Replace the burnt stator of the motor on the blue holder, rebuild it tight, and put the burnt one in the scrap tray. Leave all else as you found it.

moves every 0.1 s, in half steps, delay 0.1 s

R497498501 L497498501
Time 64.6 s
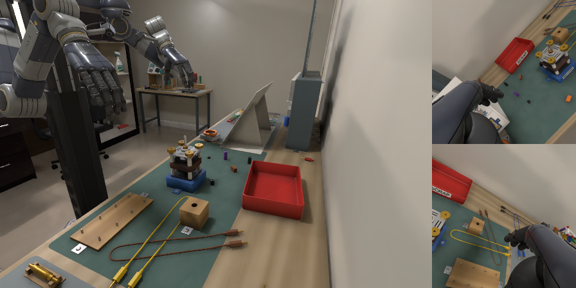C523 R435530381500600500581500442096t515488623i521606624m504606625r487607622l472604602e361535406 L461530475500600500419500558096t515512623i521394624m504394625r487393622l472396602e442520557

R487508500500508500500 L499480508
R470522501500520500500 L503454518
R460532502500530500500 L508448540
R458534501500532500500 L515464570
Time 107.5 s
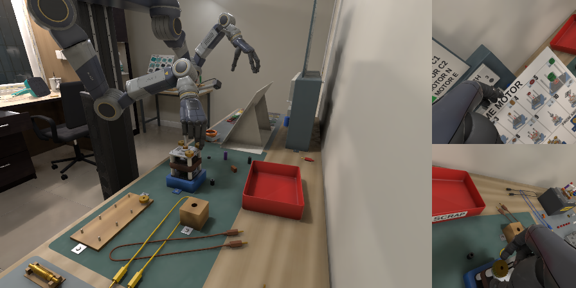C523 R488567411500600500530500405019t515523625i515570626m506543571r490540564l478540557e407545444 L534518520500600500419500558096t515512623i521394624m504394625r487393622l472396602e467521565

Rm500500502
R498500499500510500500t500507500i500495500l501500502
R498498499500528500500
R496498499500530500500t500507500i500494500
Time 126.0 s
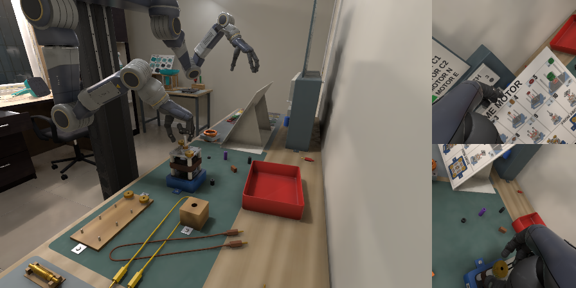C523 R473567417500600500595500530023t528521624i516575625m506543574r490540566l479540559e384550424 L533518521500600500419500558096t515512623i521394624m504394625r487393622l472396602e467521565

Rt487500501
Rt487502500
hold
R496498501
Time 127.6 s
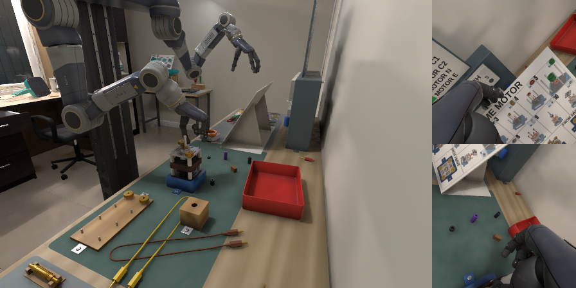C523 R485567420500600500596500530020t512524623i516575625m506543574r490540566l479540559e393550422 L534518520500600500419500558096t515512623i521394624m504394625r487393622l472396602e467521565

R462500507t504498501
R464500488t502495501
R475500473t500494501
R490500465t497492501
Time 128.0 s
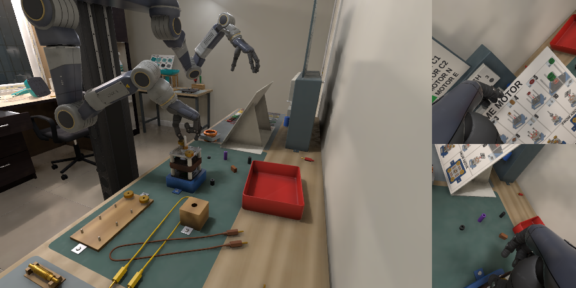C523 R478567421500600500596500530018t521526624i516575625m506543574r490540566l479540559e387551423 L533518521500600500419500558096t515512623i521394624m504394625r487393622l472396602e467521565

R510500463t494492501
R524500470t491495500
R533498488t490501499
R533498509t493506499
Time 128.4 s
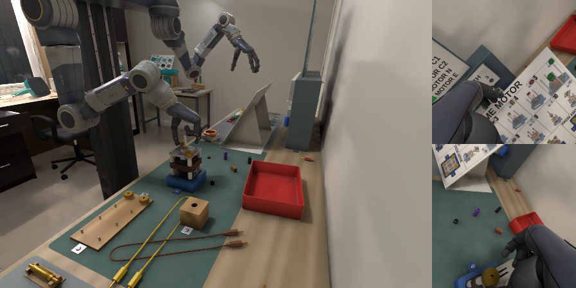C523 R481568415500600500596500529033t514511625i516575625m506543574r490540566l479540559e391550423 L533518520500600500419500558096t515512623i521394624m504394625r487393622l472396602e467521565

R523498526t497508499
R506498533t501508500
R486496536t505507500
R472498529t509504501
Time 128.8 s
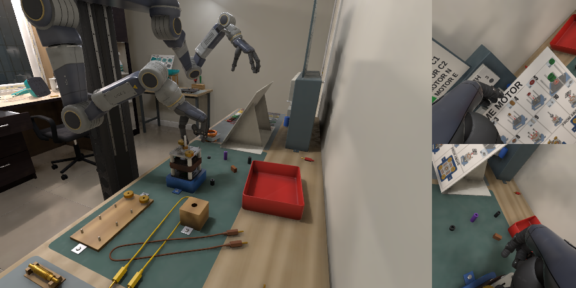C523 R484567419500600500596500529024t505521623i516575625m506543574r490540566l479540559e393550422 L534518520500600500419500558096t515512623i521394624m504394625r487393622l472396602e467521565

R462500513t511498502
R458500495t509493502
R458500480t505488502
R466498474t501487502
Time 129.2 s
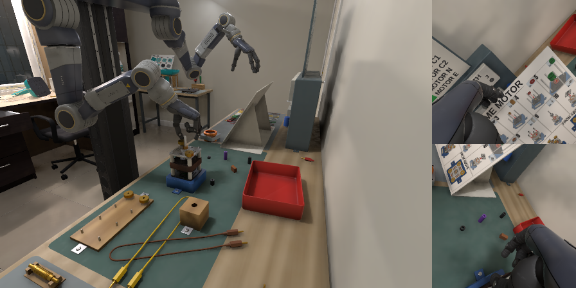C523 R477567421500600500595500530017t519527624i516575625m506543574r490540566l479540559e387551423 L534518521500600500419500558096t515512623i521394624m504394625r487393622l472396602e467521565

R481498475t498493500
R492498480t497499500
R497500491
Rt498502500
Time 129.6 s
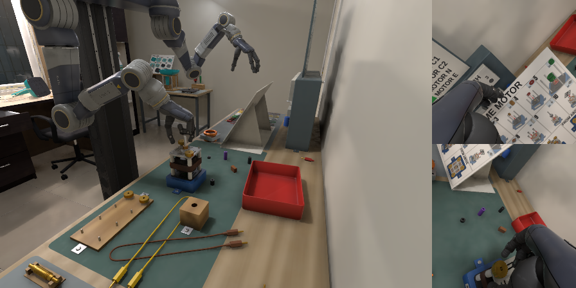C523 R474567416500600501596500529026t516518625i516575625m506543574r490540566l479540559e384550424 L534518520500600500419500558096t515512623i521394624m504394625r487393622l472396602e467521565

hold
hold
R496498499500518500500t500506500i500497501
R498498499500532500500
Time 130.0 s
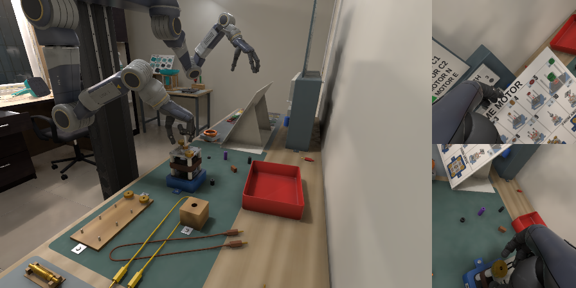C523 R474567416500600500596500528025t515519625i516575625m506543574r490540566l479540559e384550424 L533518520500600500419500558096t515512623i521394624m504394625r487393622l472396602e467521565

R498500499500524500500t500505500i500496500
Rt500505500i500494500
Rt499505500i499494500
Rt499505500i499494500
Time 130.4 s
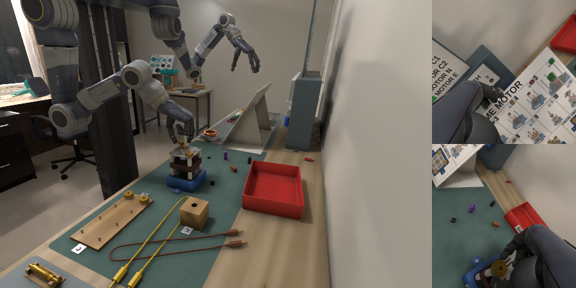C523 R474567416500600501599500514015t515527625i516569626m506543574r490540566l479540559e382550425 L534518520500600500419500558096t515512623i521394624m504394625r487393622l472396602e467521565

Rt500505500i500493500
Rt500500499i501493500
Rt500502499i500497499
Rt501509498i501491497m500500499r500500499
R496500501t501517496i502485495m500500497r500500497l500500497
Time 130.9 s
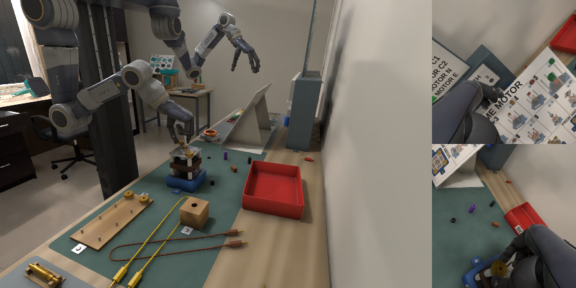C523 R474567416500600501599500514010t515529624i515564626m506543574r490540566l479540559e382550425 L534518520500600500419500558096t515512623i521394624m504394625r487393622l472396602e467521565

R496500501500494500500t502521493i503481493
R496500501500464500500m500500497r500500497
R497500501500430500500m500500497r500500497l501501498
R498498499501416498500t502518494m500500497r500500497l501501498
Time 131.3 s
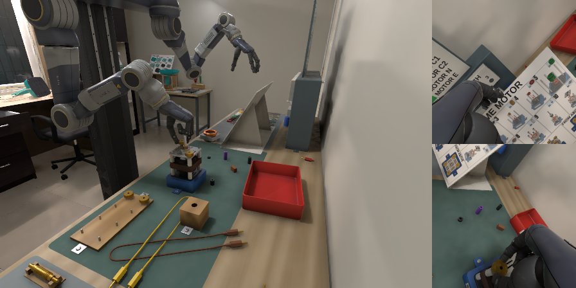C523 R474567416500600500595500532007t515531624i515564626m506544571r490540563l479540556e383550424 L533518520500600500419500558096t515512623i521394624m504394625r487393622l472396602e467521565

R498498499501412498500m500500497r500500497l500501498
R498498499500412500500
R498498499500414500500m500500497r500501497l500500498
R496498499500420500500
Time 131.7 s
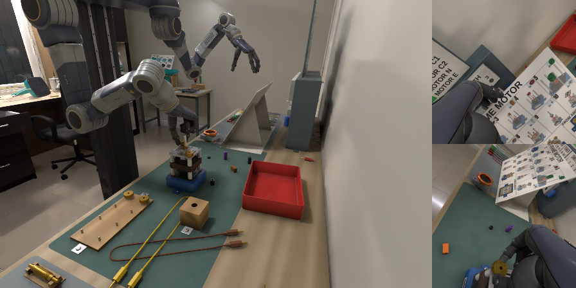C523 R474567416500600500555500583008t515531624i515563625m506544568r490540559l479541554e398550420 L534518520500600500419500558096t515512623i521394624m504394625r487393622l472396602e467521565

R498498499500426500500m500500497l500501498
R498498499500444500500m500500497r499501498e540484469
R496494499500474500500
R496492499
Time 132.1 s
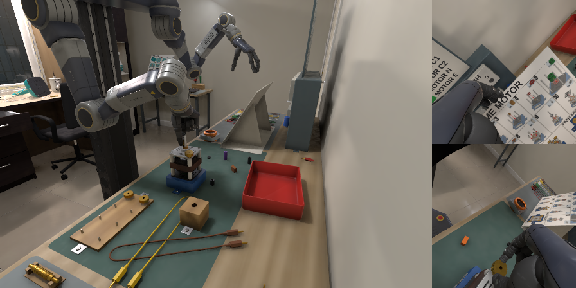C523 R474567416500600500511500599008t515531624i515563625m506544564r490542557l478542552e410546413 L534518520500600500419500558096t515512623i521394624m504394625r487393622l472396602e467521565

Rm500501499r500502499l500500499e499500491
hold
R498500499
hold
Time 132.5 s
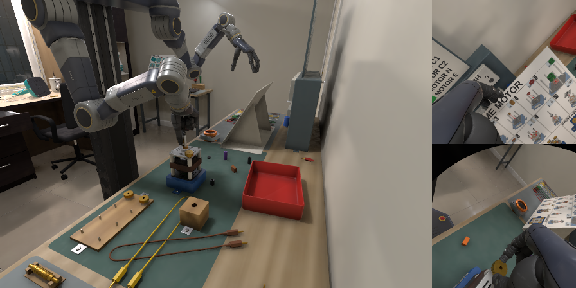C523 R474566416500600500511500599008t515531624i515563625m506545562r490543556l478542551e410546411 L533518520500600500419500558096t515512623i521394624m504394625r487393622l472396602e467521565

hold
R498476499e500494475
R498452499e501488450
R496440499e505482439
R492442493e503480440
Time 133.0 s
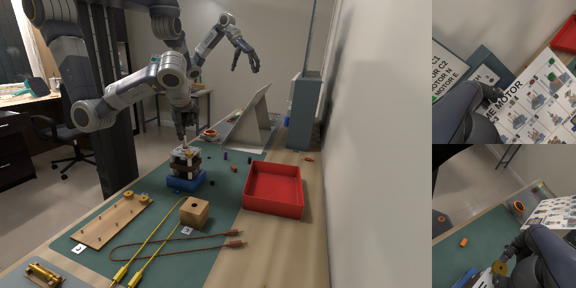C523 R474561416500600500511500599008t515531624i515563625m506545562r490543555l478542551e410544406 L534518520500600500419500558096t515512623i521394624m504394625r487393622l472396602e467521565

R476462463502508501500e482486444
R461484433502518501500e457494452
R451502417500522500500e445500463
R449512416500522500500e443502473
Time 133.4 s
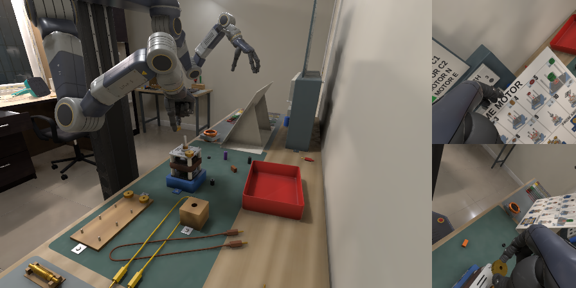C523 R470553409500600500517500598008t515531624i515563625m506545562r490543555l478542551e406542394 L534518520500600500419500558096t515512623i521394624m504394625r487393622l472396602e467521565

R452524419500520500500e442502477
R456536423500518500500e440498478
R458550428500520500500e436496484
R463558433500524500500e437498492
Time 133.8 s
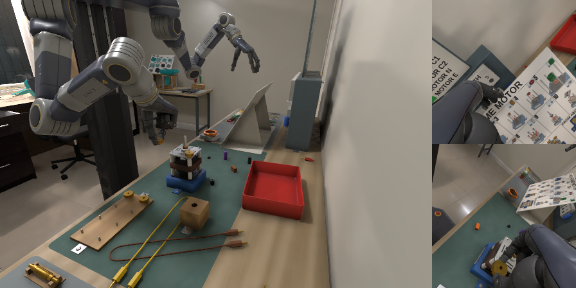C523 R460558391500600500532500595008t515531624i515563625m506545562r490543555l478542551e393542389 L533518520500600500419500558096t515512623i521394624m504394625r487393622l472396602e467521565

R463564438500524500500e453504508
R463568440500522500500e469508519
R465568440498520499500
R468566443498520499500
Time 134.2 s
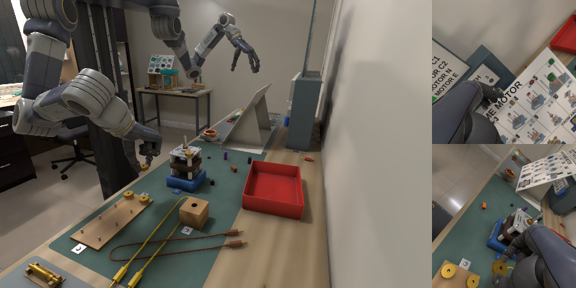C523 R453572377500600501548499588008t515531624i515563625m506545562r490543555l478542551e382543390 L533518520500600500419500558096t515512623i521394624m504394625r487393622l472396602e467521565

R472556451498518499500
R476542463500514500500
R485522481
R496506494497502501500
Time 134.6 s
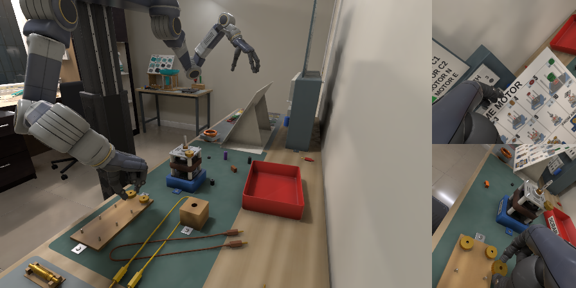C523 R447585366500600501560499580008t515531624i515563625m506545562r490543555l478542551e380544393 L533518520500600500419500558096t515512623i521394624m504394625r487393622l472396602e467521565

hold
hold
hold
hold
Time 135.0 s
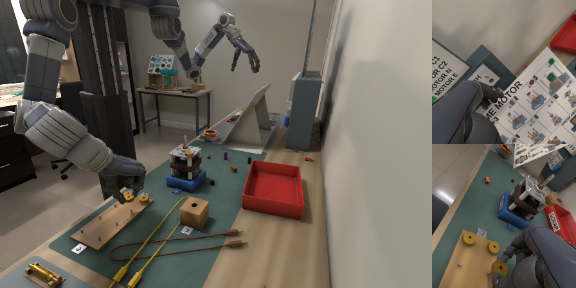C523 R446586365500600500560500580008t515531624i515563625m506545562r490543555l478542551e380544393 L533518520500600500419500558096t515512623i521394624m504394625r487393622l472396602e467521565

hold
R499498502
hold
R499500502
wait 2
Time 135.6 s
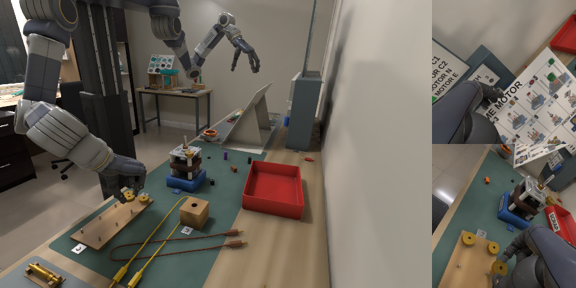C523 R447586365500600500560500580008t515531624i515563625m506545562r490543555l478542551e380544393 L533518520500600500419500558096t515512623i521394624m504394625r487393622l472396602e467521565

R498518499t503518494
R498536499
R498536499
R498526499
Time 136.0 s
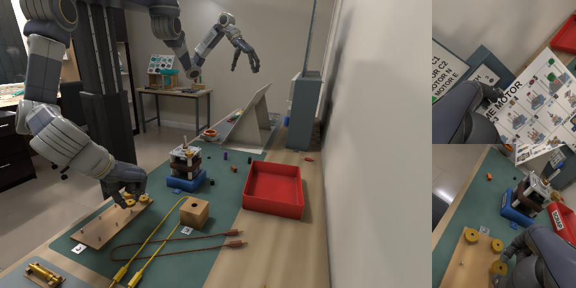C523 R447591365500600500560500580008t516531624i515563625m506545562r490543555l478542551e380544394 L533518520500600500419500558096t515512623i521394624m504394625r487393622l472396602e467521565

R498520499
R500516500
R499510502
R497502501
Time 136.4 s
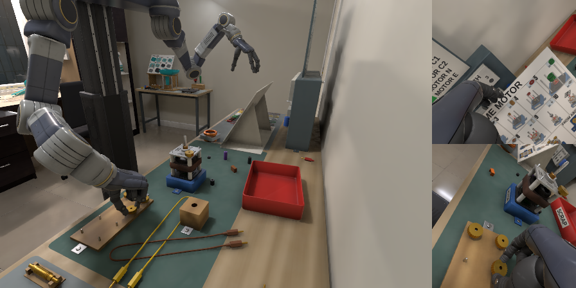C523 R447595365500600500560500580008t516531624i515563625m506545562r490543555l478542551e380544394 L533518520500600500419500558096t515512623i521394624m504394625r487393622l472396602e467521565

hold
hold
Rt501514496i502486496
Rt501505499i501495499
Rt500499500i500501500
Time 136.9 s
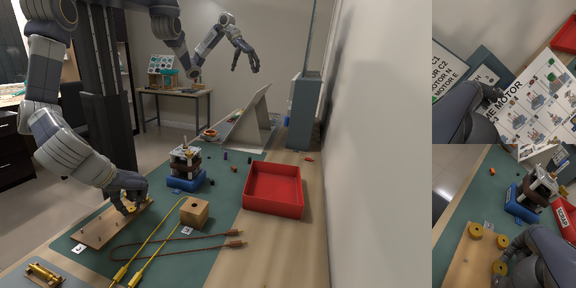C523 R447595365500600500560500580009t516531624i515563626m506545562r490543555l478542551e380545395 L533518520500600500419500558096t515512623i521394624m504394625r487393622l472396602e467521565

R498496499t500498500i500502500
R498472499t500497500i500503500
R501442503t500496500i500504500
R509426511500504500500t500491500i500508500m500499505r500498504l501498504
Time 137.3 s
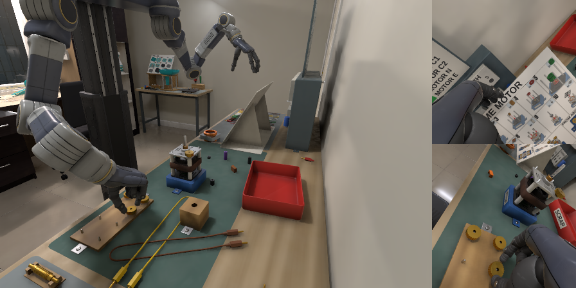C523 R447591365500600500560500580013t515527624i515566626m506545562r490543555l478542551e380544394 L534518520500600500419500558096t515512623i521394624m504394625r487393622l472396602e467521565

R520424521500508500500m500499506l500499503
R536432533502518501500m500500507r500498507l501498506e505500497
R547440543502526501500m500500506r500500504l500499503
R554442547501528498500m500500505r500500504l500500503
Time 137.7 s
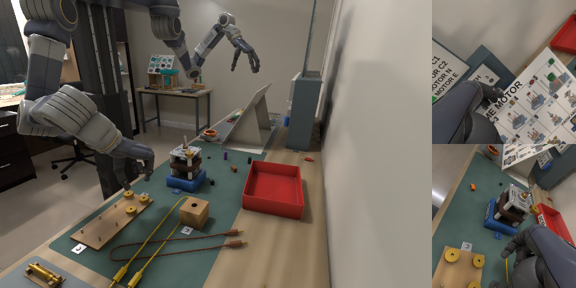C523 R453576371499600500568500573024t515519624i515574626m506544569r490541562l478540556e381544394 L533518520500600500419500558096t515512623i521394624m504394625r487393622l472396602e467521565

R555440549501528498500r500500502l500500502
R554446549500528500500m500500502r500500502
R552452548500530500500r500500502
R559464553501528498500l501500501
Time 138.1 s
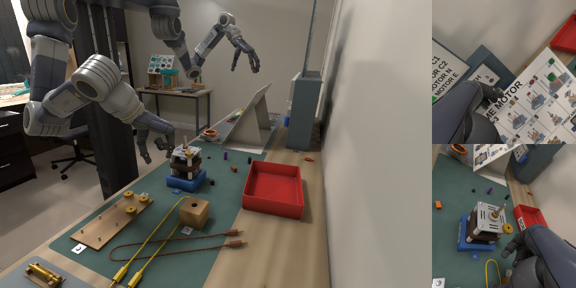C523 R465563381500600500582500557025t515519624i515574626m506544574r490541565l478539558e385545395 L534518520500600500419500558096t515512623i521394624m504394625r487393622l472396602e467521565

R566478557501524498500r500499501
R562498556500522500500
R554516549501522498500l500500501
R532534531501514498500
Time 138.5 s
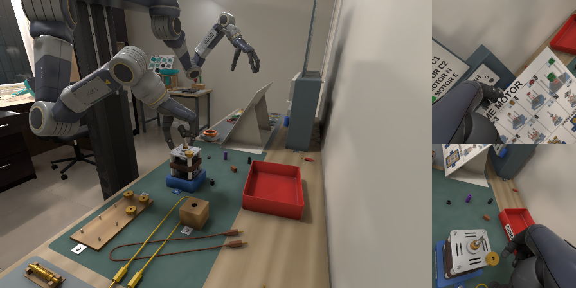C523 R481561395500600500592500539025t515519624i515574626m506544574r490540566l479539559e391545396 L534518520500600500419500558096t515512623i521394624m504394625r487393622l472396602e467521565

R511544512
R499530502
R496510499
hold
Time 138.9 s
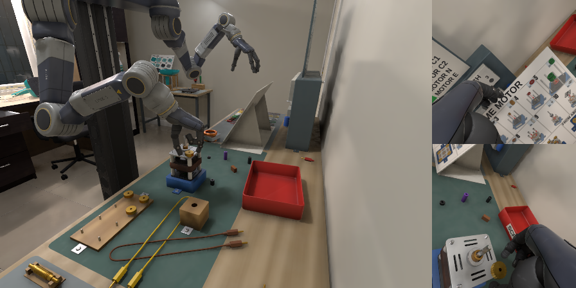C523 R482567396500600500593500538025t515519624i515574626m506544574r490540566l479539560e391546399 L533518520500600500419500558096t515512623i521394624m504394625r487393622l472396602e467521565

hold
R498500499500540500500t500504500i500495500
R498500499500580500500t500505500i500494500
R497498501500594500500t500505500i500494500
